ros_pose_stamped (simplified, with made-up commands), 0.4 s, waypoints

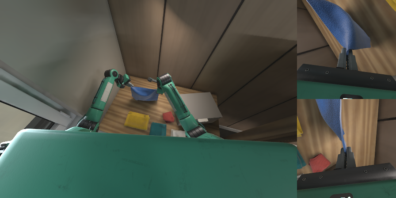R 621 -57 1046, 33 6 -94, 94 -13 32, 3. L 659 176 1040, 22 -53 -82, -33 75 -57, 3. Base. Head 3 58. Camera 125 5 1702, 53 3 -85, 5 -100 0
right_pose: {position: {x: 0.6210, y: -0.0567, z: 1.0464}, orientation: {x: 0.735, y: 0.655, z: 0.147, w: 0.089}}
right_gripper: {position: 0.0030}
left_pose: {position: {x: 0.6589, y: 0.1757, z: 1.0399}, orientation: {x: -0.193, y: 0.934, z: -0.296, w: 0.054}}
left_gripper: {position: 0.0033}
base: {forward: 0.0000, left: 0.0000, turn_left: 0.000}
head: {pan: 0.052, tilt: 1.012}

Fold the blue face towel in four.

right_pose: {position: {x: 0.5710, y: -0.0489, z: 1.0250}, orientation: {x: 0.747, y: 0.658, z: 0.083, w: 0.044}}
right_gripper: {position: 0.0033}
left_pose: {position: {x: 0.6082, y: 0.1831, z: 1.0181}, orientation: {x: -0.209, y: 0.939, z: -0.275, w: -0.008}}
left_gripper: {position: 0.0048}
head: {pan: 0.050, tilt: 1.011}
